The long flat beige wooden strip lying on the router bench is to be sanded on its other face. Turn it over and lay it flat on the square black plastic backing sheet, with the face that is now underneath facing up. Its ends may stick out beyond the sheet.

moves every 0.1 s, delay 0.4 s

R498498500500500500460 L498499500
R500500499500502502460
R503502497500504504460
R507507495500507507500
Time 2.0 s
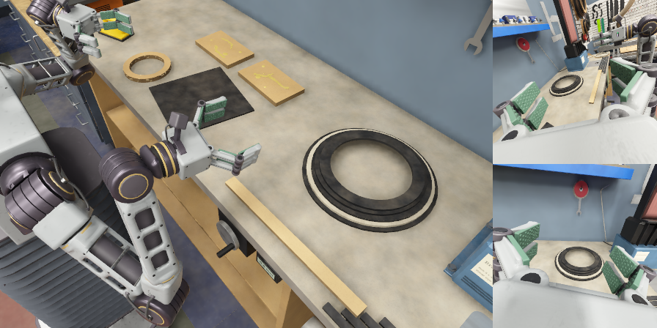C549 R494619381583506556553523418112e444714335 L414617461588507454454499411112e336693541

R511511494500509510500
R513516493500511513500
R514519492499513514500
R515523492499514515500e498486479
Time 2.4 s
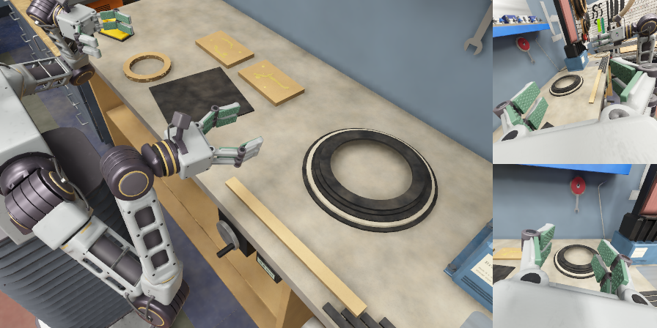C549 R496621380585511551547526416069e445713333 L414617461588507454453499411112e336693541

R515525492500514515500e493482470
R514527492500513515500e490479465
R513528492500513514500e489475465
R513529492500513514500e492476472
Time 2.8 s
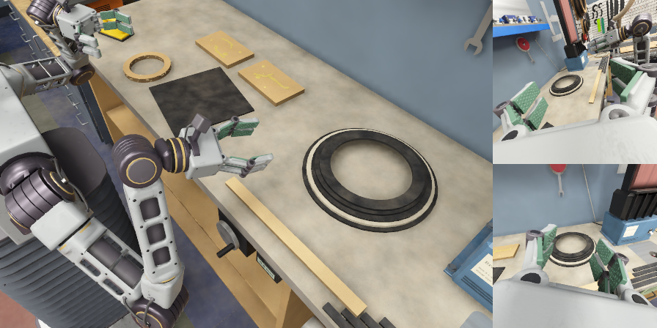C549 R504631376589532533522533408070e445708326 L414617461588507454453499412112e336693541

R512530492499513515500e495475477
R512531493499513515500e497475481
R512532494500513515500e498473483
R511532494500513515500e500474486
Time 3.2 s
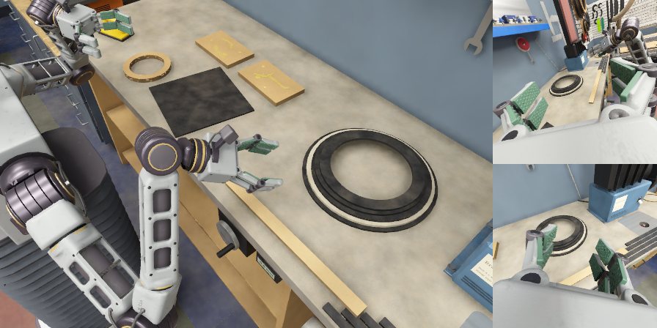C549 R510643373586548518500536407070e441699312 L414617461588507454453499412112e336693541

R510531493500513514500e503477492
R509531493500513514500
R508531493500513515500
R507529494499513515500
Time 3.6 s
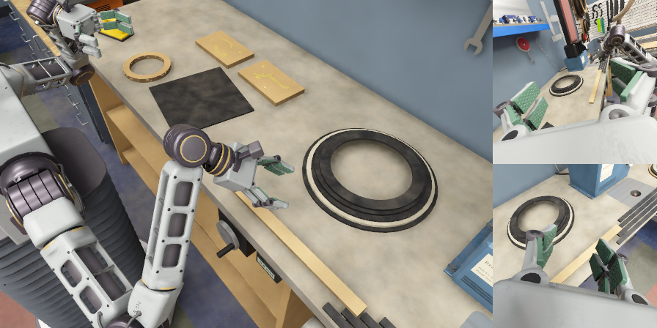C549 R516657371575567502474532409070e440688305 L414617461588507454453499411112e336693541

R507528495499513515500
R506527494500513514500
R505526494500513514500
R503522495500512513500
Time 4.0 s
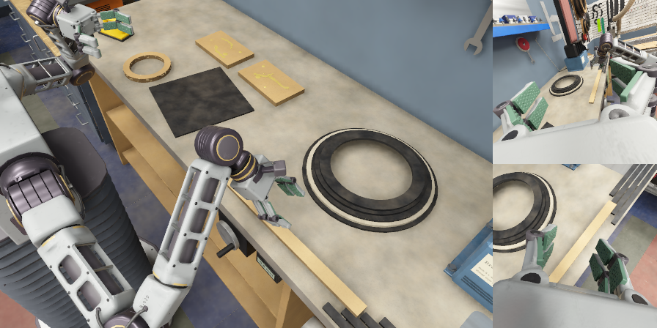C549 R520671368557581489451523416070e442680304 L414617461588507454454499411112e336693541

R502516496500510511500
R500512496500508509500
R499508495500507508500e499450502
R499506497501506506500e499455505
